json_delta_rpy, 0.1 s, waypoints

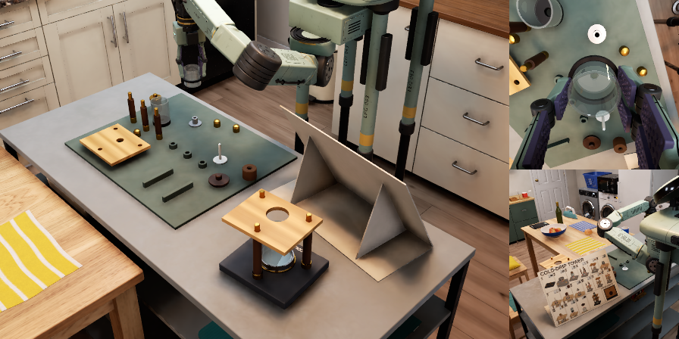R 482 -248 1021, 0 -1 -100, -90 43 0, 48. Base. Camera 1470 1071 1828, -56 -59 -58, -72 69 -1

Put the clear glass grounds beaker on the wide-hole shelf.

{"arm": {"position": {"x": 23.5, "y": 47.1, "z": 30.0}, "rotation": {"roll": 0.5, "pitch": 0.1, "yaw": 0.5}, "grip": 0.33}, "base": {"forward": 0.0, "left": -0.1, "turn_left": 0.0}}
